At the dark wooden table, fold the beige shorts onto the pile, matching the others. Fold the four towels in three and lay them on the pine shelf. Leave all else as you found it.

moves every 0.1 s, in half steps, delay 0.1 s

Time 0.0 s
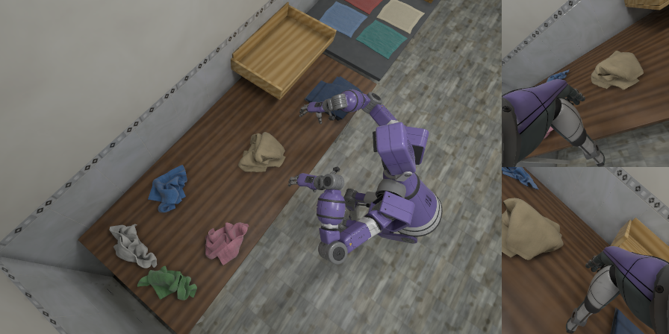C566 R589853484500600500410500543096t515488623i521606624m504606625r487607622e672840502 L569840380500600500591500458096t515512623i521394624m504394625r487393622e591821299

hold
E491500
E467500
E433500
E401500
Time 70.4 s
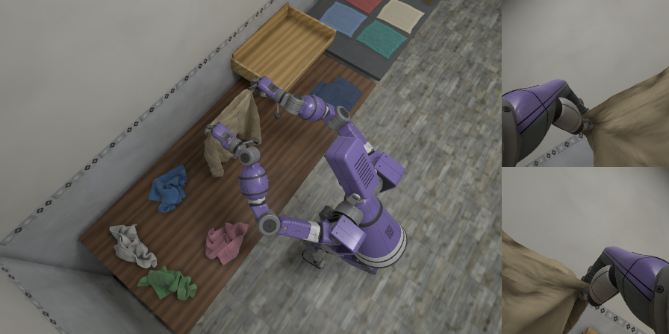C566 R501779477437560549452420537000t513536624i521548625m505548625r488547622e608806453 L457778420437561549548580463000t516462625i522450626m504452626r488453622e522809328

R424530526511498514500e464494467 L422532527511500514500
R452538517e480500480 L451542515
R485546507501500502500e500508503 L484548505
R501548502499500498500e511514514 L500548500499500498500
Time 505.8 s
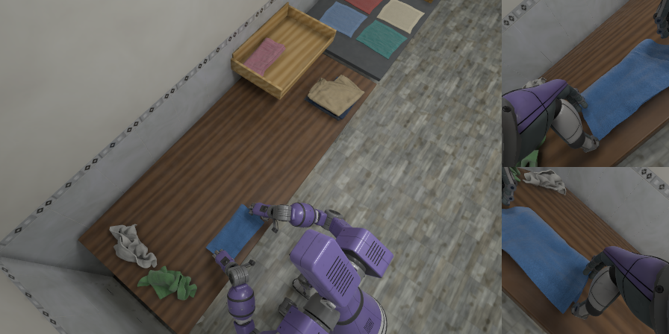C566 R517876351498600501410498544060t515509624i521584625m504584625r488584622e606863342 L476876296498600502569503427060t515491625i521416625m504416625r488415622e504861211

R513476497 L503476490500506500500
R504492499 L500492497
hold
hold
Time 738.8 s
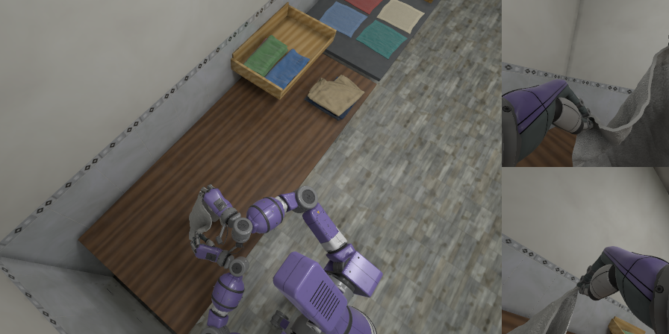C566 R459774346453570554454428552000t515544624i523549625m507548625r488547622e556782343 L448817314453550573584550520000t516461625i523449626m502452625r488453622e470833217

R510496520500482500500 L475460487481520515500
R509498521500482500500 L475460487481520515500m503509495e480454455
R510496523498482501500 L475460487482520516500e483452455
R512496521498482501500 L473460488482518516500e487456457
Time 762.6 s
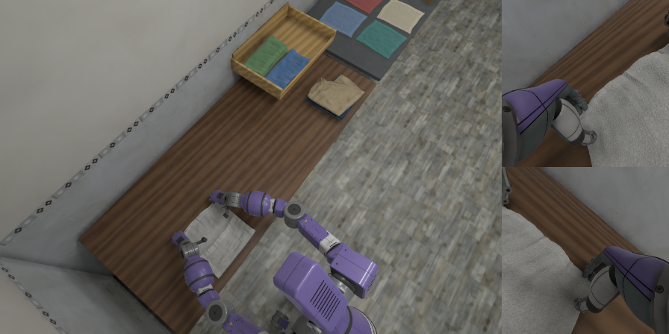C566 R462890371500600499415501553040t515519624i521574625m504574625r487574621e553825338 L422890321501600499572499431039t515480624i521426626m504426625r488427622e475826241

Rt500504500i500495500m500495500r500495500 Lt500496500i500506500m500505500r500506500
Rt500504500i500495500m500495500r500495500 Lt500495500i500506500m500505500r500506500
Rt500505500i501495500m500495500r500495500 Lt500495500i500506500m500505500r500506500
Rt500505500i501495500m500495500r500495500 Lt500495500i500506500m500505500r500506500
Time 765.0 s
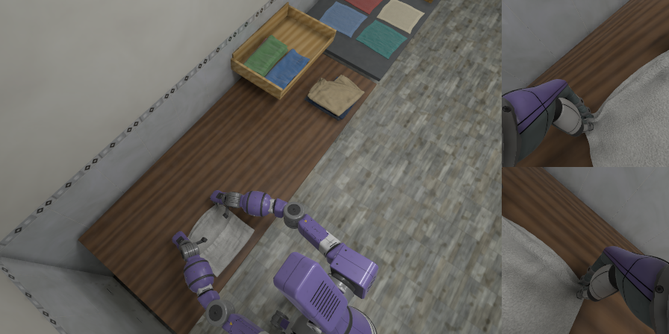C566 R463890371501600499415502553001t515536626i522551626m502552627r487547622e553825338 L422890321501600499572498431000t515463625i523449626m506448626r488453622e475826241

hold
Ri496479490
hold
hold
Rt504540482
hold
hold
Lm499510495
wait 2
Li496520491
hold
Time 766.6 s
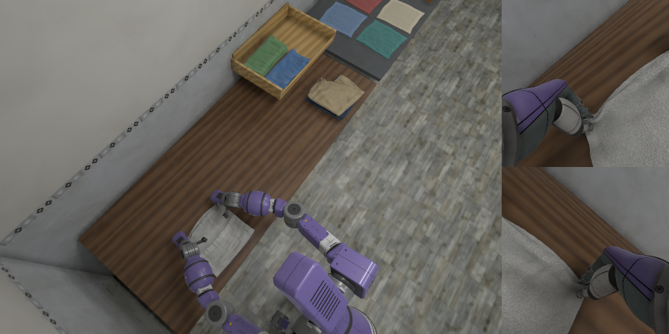C566 R463889371501600500415501553000t515536626i523552626m502552627r487547622e554825339 L423889321501600499572499431000t514463625i521449626m504449626r488453622e474826239

R503478498500500503500 L502478496501500502500
R505474493501500504500 L503476495502502503500
R511474491502500503500 L508474491504502502500e481488469
R511472489502500503500 L510472490504500502500
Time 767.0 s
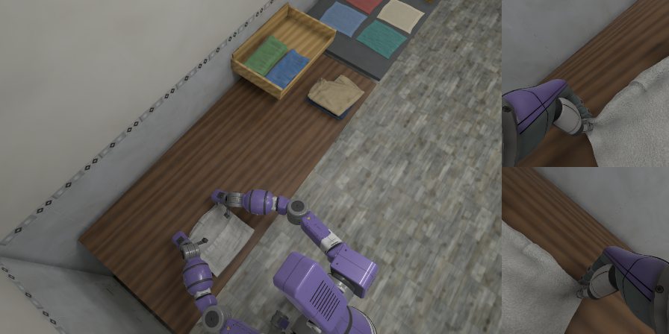C566 R464884370499600501415498553000t515536626i523552626m502552627r487547622e558823343 L424883320499600501572502430000t515463625i521449626m504449626r488453622e471824234

R510472490502500503500 L510474490502500503500
R510474490501500504500e522486518 L513476490502500503500
R511476491501500504500 L511474491
R508486494 L505484493501500502500
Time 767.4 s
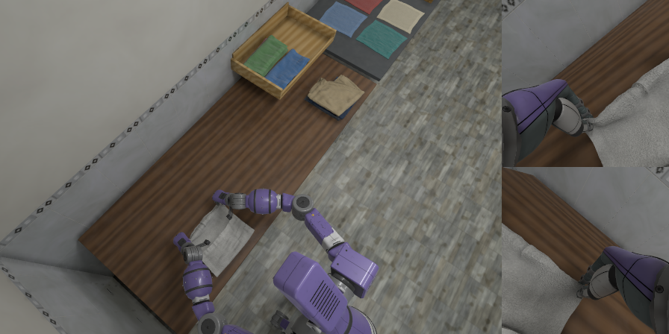C566 R466878368496600502415495553000t515537626i523552626m502552627r487547622e562821346 L426878318497600503572505431000t515463625i521449626m504449626r488453622e469823229

Rm503487493
L500502500
hold
hold
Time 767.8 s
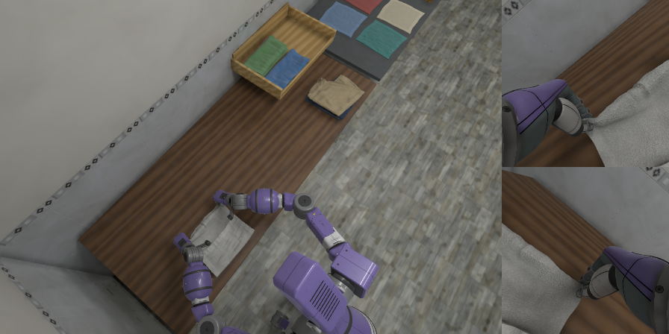C566 R466877367495600502415495553000t517537626i523552626m508552627r487547622e564820347 L426877317496600504572505431000t515463625i521449626m504449626r488453622e468822227

R500498500
hold
R502498499 L502498499
R509492493501500502500 L507492492
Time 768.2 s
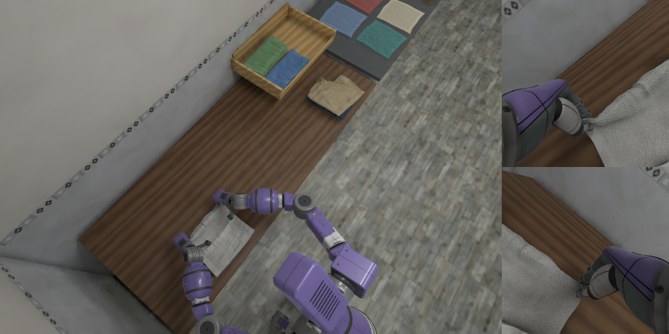C566 R466877367495600502415495553000t517537626i523552626m508552627r487547622e564820347 L426877317496600503572505431000t515463625i521449626m504449626r488453622e468822227

R516484485 L515484486501500502500
R520482484501500502500 L520480484504500502500
R520480484502500503500 L521480481
R519482482 L521480481501500502500
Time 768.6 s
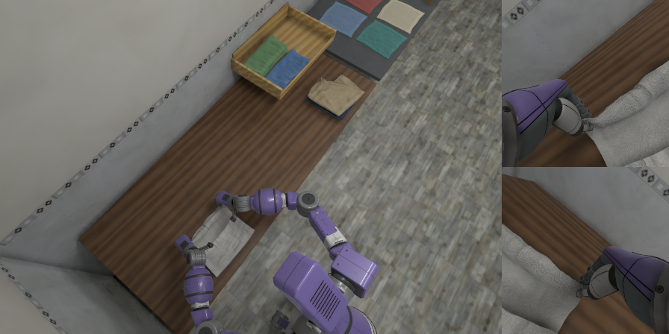C566 R470873365494600504415493553000t517537626i523552626m508552627r487547622e568819349 L429874314495600505572507431000t515463625i521449626m504449626r488453622e466822222

R519484482501500502500 L519482482501500502500
R521488481 L521488481501500502500
R524492479 L524494479501500502500
R526496477501500502500 L525496480e495496474
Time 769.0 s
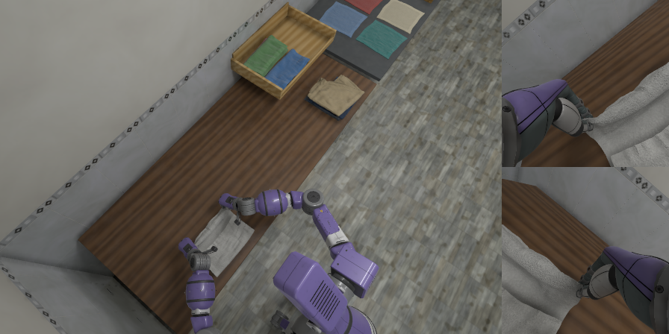C566 R475870360492600505415491553000t517537626i523552626m508552627r487547622e575819352 L435870310493600507572510431000t515463625i522449626m504449626r488453622e465821214

R525496480 L524498479
R525496480e522494508 L524496479500500500500
R524496479e521492507 L526496477
R524502479 L526502477500500500500
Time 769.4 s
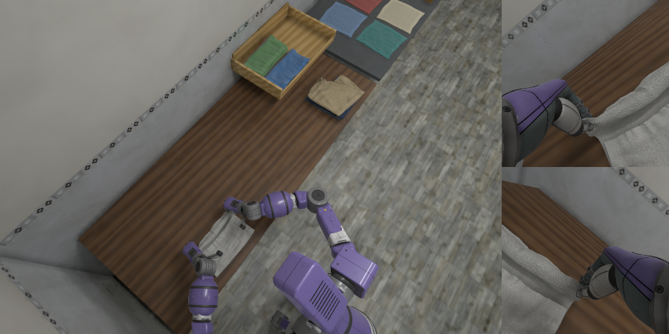C566 R480869356491599506416490553000t517537626i523552626m508552627r487547622e579819353 L439869306493599507572510431000t515463625i522449626m504449626r488453622e464821210

R524510479 L525510480
R525512480500500500500 L524514479
R524512479 L524512479
R524512479 L524512479
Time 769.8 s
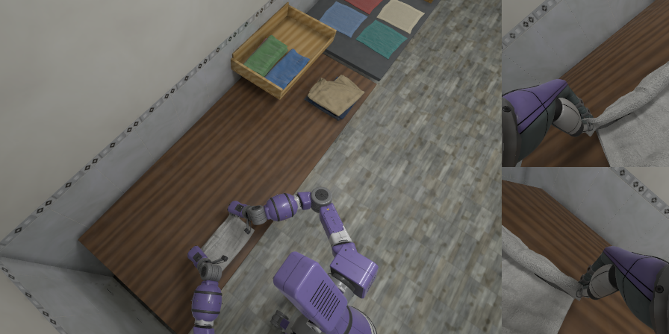C566 R486871351491599506416489553000t517537626i523552626m508552627r487547622e584820354 L446871300492599507572510431000t515463625i522449626m504449626r488453622e464823204

R524512479 L525512480
R522514483 L522514483
R519518485499500498500 L516516485
R515518486 L515518486499500498500
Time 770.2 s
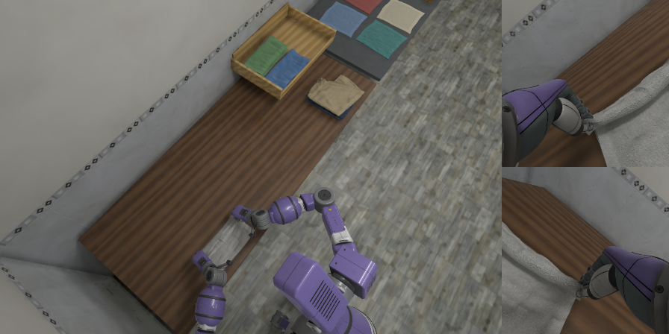C566 R491874347492599505416490553000t517537626i523552626m508552627r487547622e588822354 L450874296492599507572510431000t515463625i522449626m504449626r488453622e465824200

R516518485499500498500 L517520486
R517518486499500498500 L517518486499500498500
R517518486499500498500 L516518485
R515520486498500497500e506500501 L515520486498502497500e501500492
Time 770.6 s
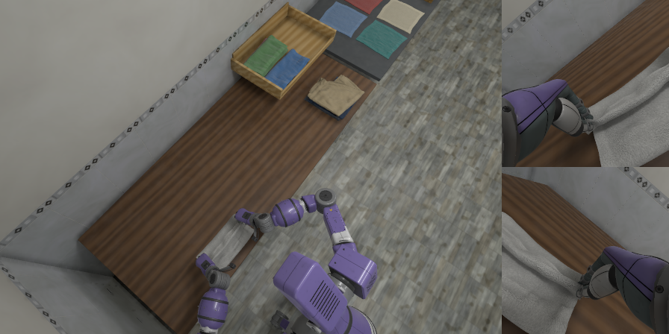C566 R494878343493600505415491553000t517537626i523552626m508552627r487547622e590824354 L454878293493600506572509431000t515463625i521449626m504449626r488453622e466826198

R514524489496500495500 L514524489496500495500
R513524490495500494500 L513522490496500495500
R511524489495500494500 L514524489493500495500
R507512492 L509512493
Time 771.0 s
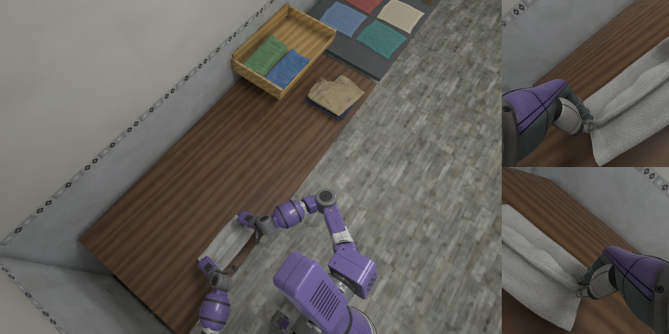C566 R497883341496600502415496553000t517537626i523552626m508552627r487547622e590824354 L457883291497600504572505431000t515463625i521449626m504449626r488453622e466827197

L503504498
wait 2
Rt503538482i496479490m497488493 Li497520491
Rt501524490i497492496m497497496r499509502 Lt503480492i499508496m500499498r499491502
R500500500500500497500t499495499i499514501m497517500r498524503 L500502500499500498500t501508500i500485501m499482501r498476503
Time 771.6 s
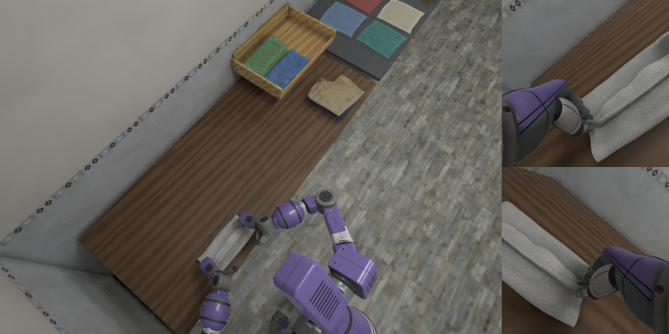C566 R498884340497600501415497553000t516537626i522552626m505552627r487547622e591825354 L457884290497600502572503431000t515463625i522449626m504449626r487452622e466827197

Rt500477499i499528499m499530500r498534501 Lt500525500i499471500m500470500r499465501
Rt500471500i500529499m500525500r501528498 Lt500531500i499470499r500476499
Rt500475499i500520499m500514499r502515497 Lt500523500i499480499m500486499r502490498
R500500500499500498500t500489499m500507499r502506498 L500500500499500498500t500509499i499491499m500493499r501494498
